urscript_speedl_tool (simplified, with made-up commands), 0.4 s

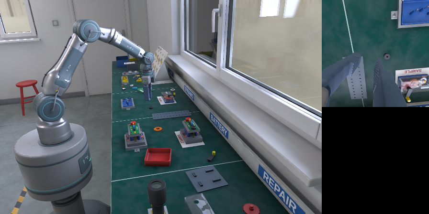R -101 524 1413, 0 100 4, 18 -4 98, 37. Base. Camera 629, -2 39 92, 100 5 0

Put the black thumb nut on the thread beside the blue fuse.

speedl(in_tool([-0.001, 0.129, 0.115, 0.00, -0.03, 0.44]), a=5)
rq_move(151)
set_base([0.000, 0.000, 0.000])
